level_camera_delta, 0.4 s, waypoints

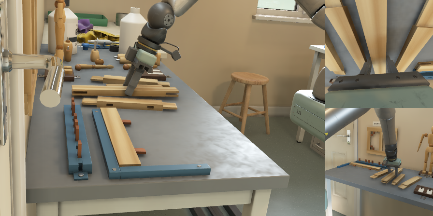R -70 315 1082, -34 93 -9, 26 0 -97, 40. Camera 1121, 3 32 95, 100 -9 0

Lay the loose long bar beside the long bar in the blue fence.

R509461467500520500490
